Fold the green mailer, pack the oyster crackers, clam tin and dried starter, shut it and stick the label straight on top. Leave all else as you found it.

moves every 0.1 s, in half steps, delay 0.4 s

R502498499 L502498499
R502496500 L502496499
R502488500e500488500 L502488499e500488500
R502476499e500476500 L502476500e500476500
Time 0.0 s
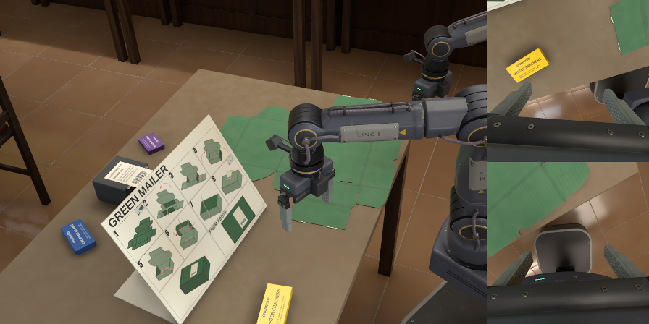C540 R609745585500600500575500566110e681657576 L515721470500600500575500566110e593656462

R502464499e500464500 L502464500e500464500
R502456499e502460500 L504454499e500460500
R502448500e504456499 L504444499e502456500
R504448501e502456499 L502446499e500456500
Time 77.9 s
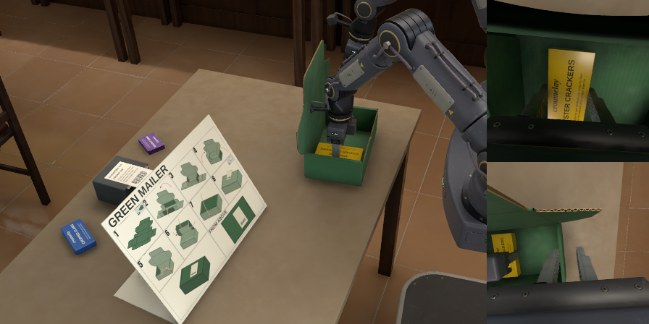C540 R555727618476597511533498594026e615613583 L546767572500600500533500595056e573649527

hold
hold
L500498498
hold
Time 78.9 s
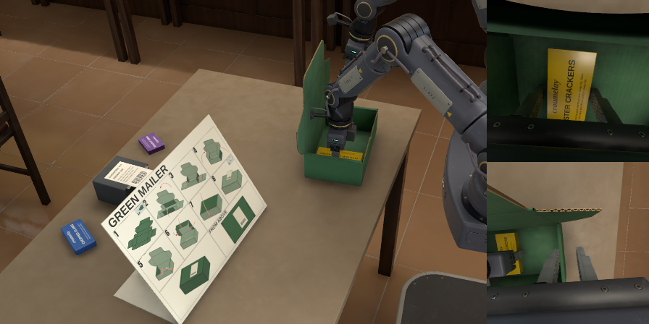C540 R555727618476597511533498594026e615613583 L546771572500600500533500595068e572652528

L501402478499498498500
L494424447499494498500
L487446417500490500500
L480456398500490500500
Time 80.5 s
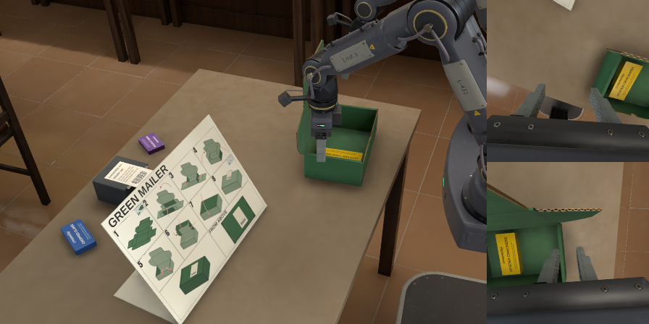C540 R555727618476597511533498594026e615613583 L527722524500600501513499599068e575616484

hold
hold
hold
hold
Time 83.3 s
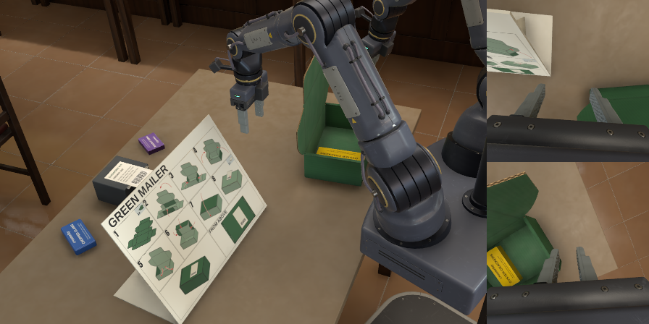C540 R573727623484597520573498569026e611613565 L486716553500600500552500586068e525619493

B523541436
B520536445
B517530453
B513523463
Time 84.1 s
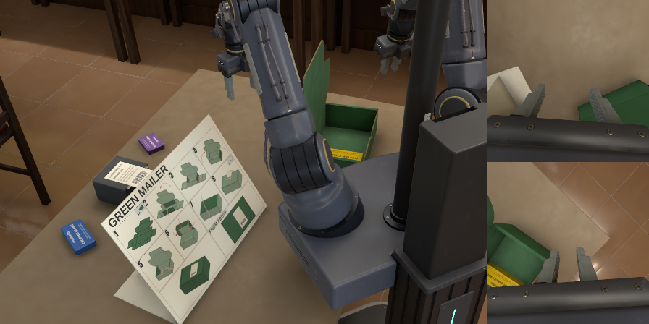C540 R588727620493597525593498536026e600613552 L481716588500600500580500560068e494619519

hold
hold
hold
R500484498 L479504485
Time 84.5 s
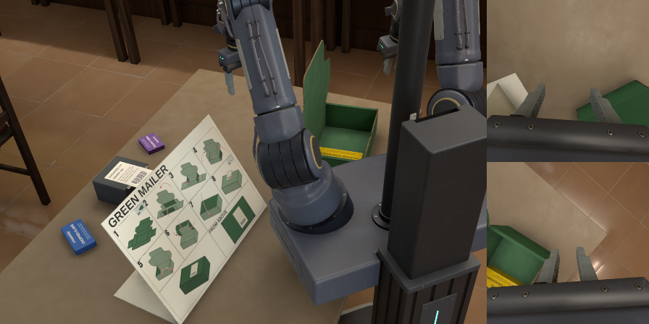C540 R589727619494597525595498532026e599613550 L481716592500600500583500556068e490619524

R500470498 L456508469500500500503
R499460498 L430514450
R499464498 L418518441
R500478498 L410520437
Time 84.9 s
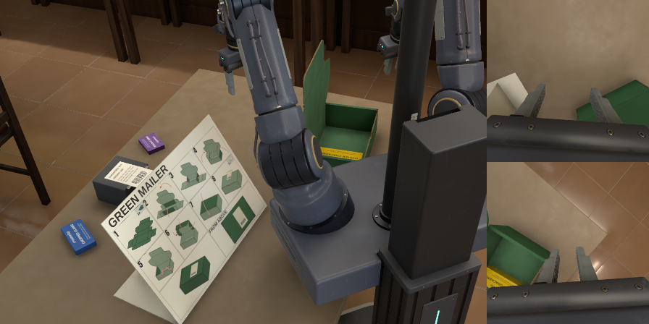C540 R590727619494597525595498532026e599613551 L481716592500600500583500556068e490619524

R500490498 L408520437
L410520437
L409520435500500500503
L411522435
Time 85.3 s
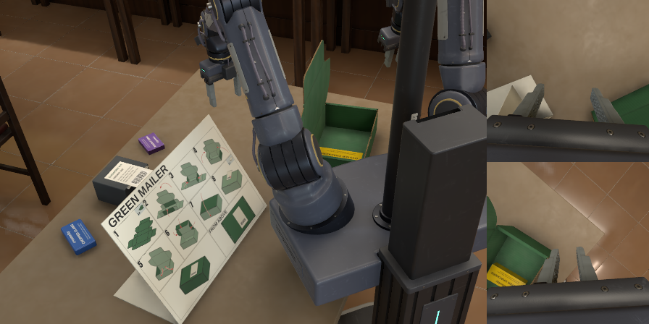C540 R590720619494597525595498532026e600611546 L466720582500600500583500556071e484617519

L411522435
L411524435
L409522435
L413522436
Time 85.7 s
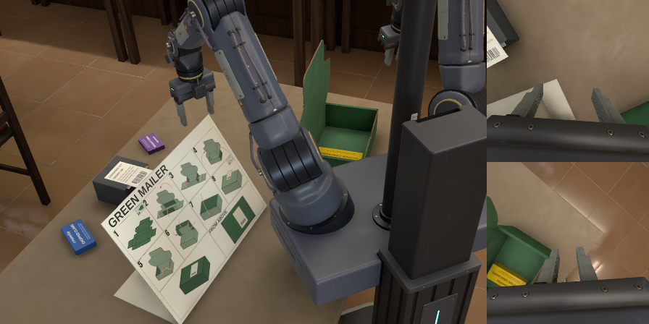C540 R590719619494597525595498532026e600611546 L447724568501600500583499556074e476618513

L411524433500498502504
L413524436
L413524436500500500505
L411526433
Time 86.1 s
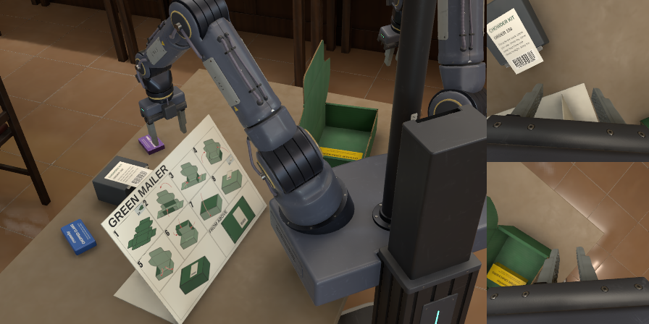C540 R590719619494597525595498532026e600611546 L428730555501600500583499556074e467620509

L413528434500500502507
L415526434
R502500499 L415528434
L414528432
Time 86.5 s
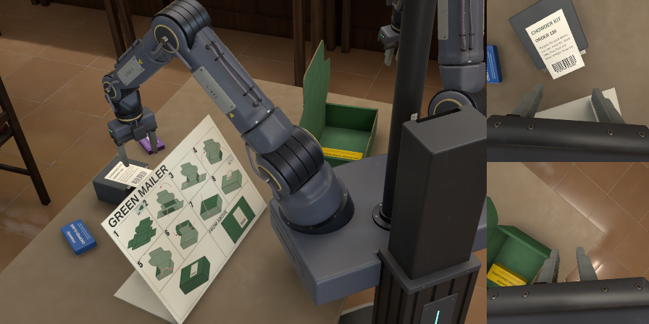C540 R590719619494597525595498532026e600611546 L410735542501600500582499557079e458624506

L414530432
L419530435
L423530436500498500503
L437526446
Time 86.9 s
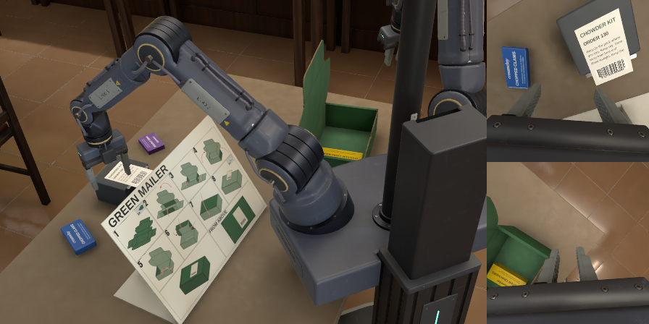C540 R590719619494597525595498532026e600611546 L391741528500600500582500557081e448632503

L451520457
L473510475
L492502490
hold
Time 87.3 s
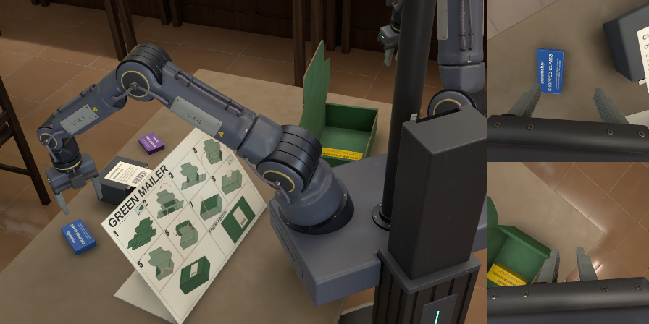C540 R589719619494597525595498532026e600611546 L374748515501600500582499557081e438644499

hold
hold
hold
hold
hold
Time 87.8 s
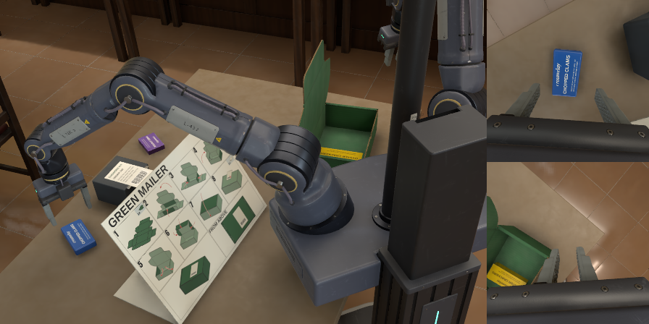C540 R590719619494597525595498532026e600611546 L369750510501600500582500557084e434650496

L504496501
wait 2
L502496499
hold
L502500499
L500518498
L499538498500502500500
L499556498
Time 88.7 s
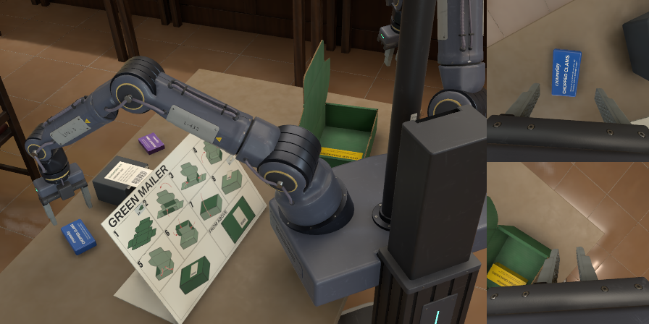C540 R589719619494597525595498532026e600611546 L369750510500600500582500557084e434649497

L499562498501502502500
L498556500
L500546500502500500467
L500538500500500500500
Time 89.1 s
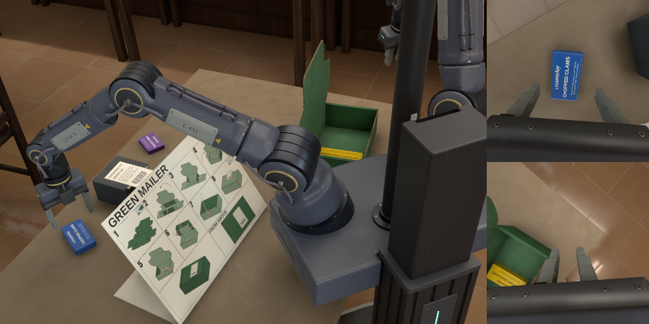C540 R589719619494597525595498532026e600611546 L369755510501600500582500557084e433652497

L502532499
L502518499
hold
hold
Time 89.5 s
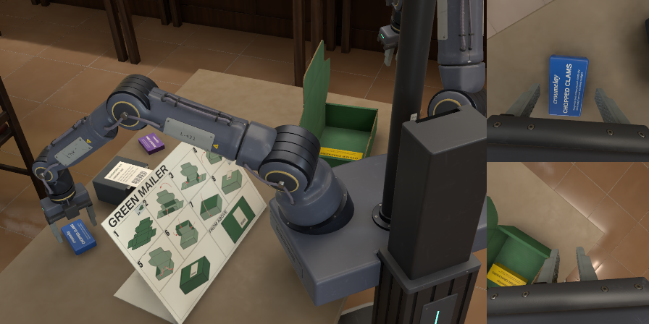C540 R589719619494597525595498532026e600611546 L368767510500600501583499556084e430660497

hold
hold
hold
L502472500
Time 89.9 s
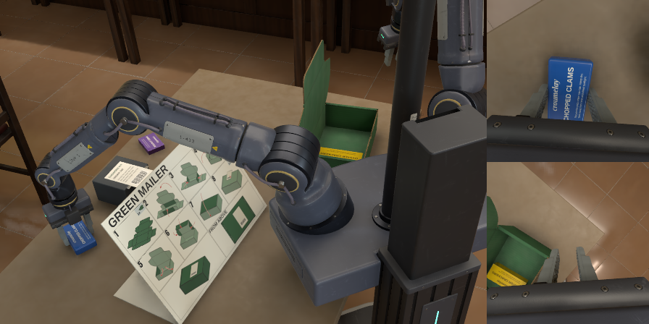C540 R589719619494597525595498532026e600611546 L368771510500600500583500556058e429663498

L502442499
L511414490500498500500
L521400480500496500490
L529390472500494500500
L536394470500494500500
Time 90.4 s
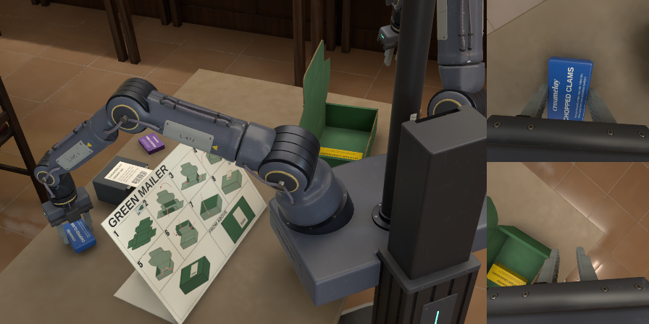C540 R589719619494597525595498532026e600611546 L368768510500600500583500556058e429662498

L543396467500492500500
L550398471500492500500
L559402477500494498500
L566404483500494498500
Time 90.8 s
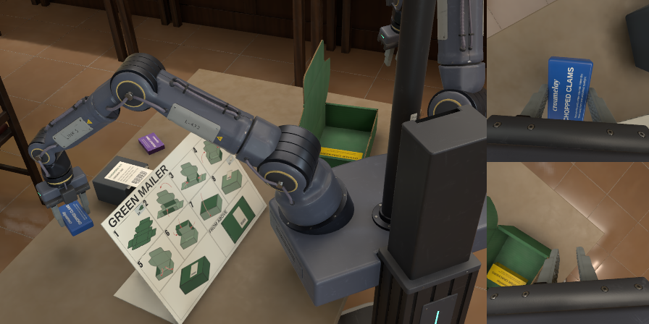C540 R590719619494597525595498532026e600611546 L373748506500600500581500559058e435646495

L571406486500492500500
L577410490498492500500
L580416495499492498500
L584420500500492498500
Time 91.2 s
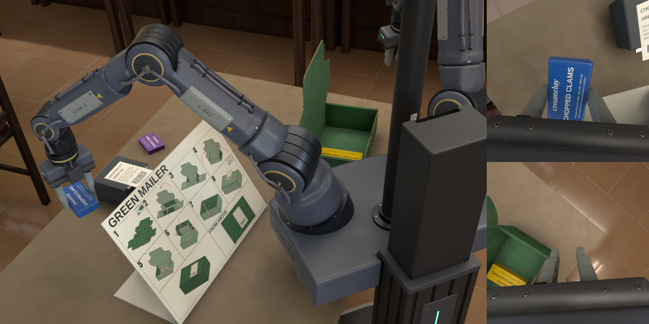C540 R589719619494597525595497532026e600611546 L383727501499600501578500563058e447629489

L587426505500492498500
L591430508500494500500
L594436513500494500500
L599440516500492500500
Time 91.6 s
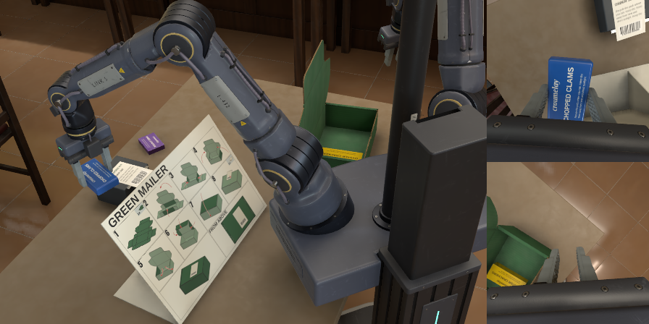C540 R590719619494597525595498532026e600611546 L399709500500600500574500567058e463615481

L600444520500492498500
L600450522500494498500
L603454527499494498500
L604458529499492498500
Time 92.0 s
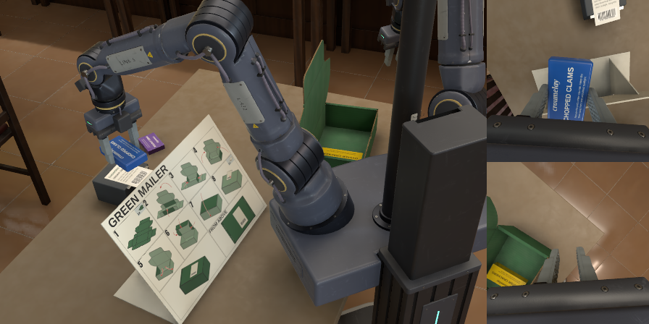C540 R590719619494597525595498532026e600611546 L418695502499600501571500571058e480608468

L605462532500492498500
L603468533500494500500
L606474536500494500500
L605478540500492498500
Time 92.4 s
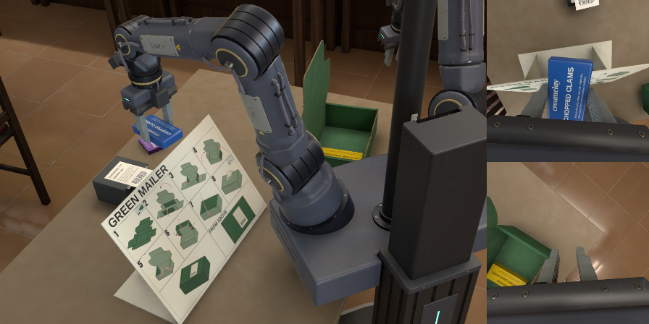C540 R590719619494597525595498532026e600611546 L439685507499600500567500574058e491607454

L607482543500492498500
L605486544500494498500
L608490547500494498500
L607494549502492499500
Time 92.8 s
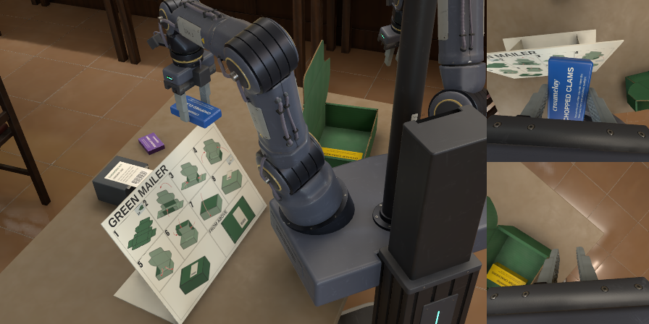C540 R590720619494597525595498532026e600611546 L460680514499600500563501578058e496609446

L605500550502492499500
L605504552500492498500
L604510556500494498500
L603514558500494498500
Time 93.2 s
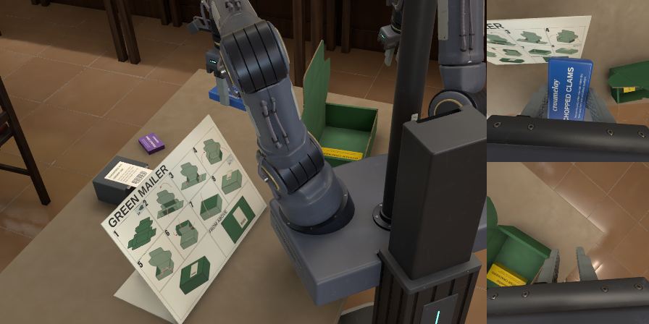C540 R590720619494597525595498532026e600611546 L482677524499600500559501581058e494610446

L601520560501494496500
L597526559500492498500
L594532560502492499500
L590536561502492499500
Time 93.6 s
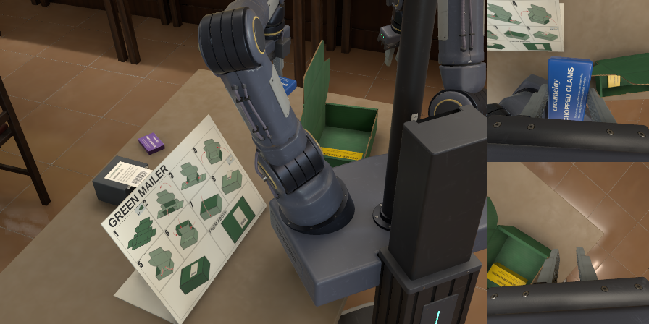C540 R590720619494597525595498532026e600611546 L502679535499600500555501584058e485608458

L590544563500494498500
L585552566500494498500
L577558566502492499500
L569562564502492499500
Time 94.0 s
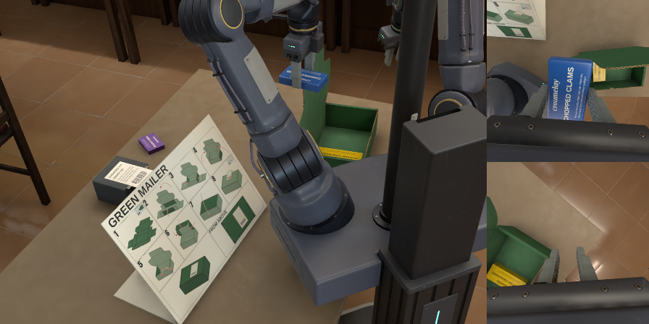C540 R590720619494597525595498532026e600611546 L521685547499600500550501587058e476609483

L562572565502492499500
L556576565502492499500
L550582564500492498500
L541584561500494498500
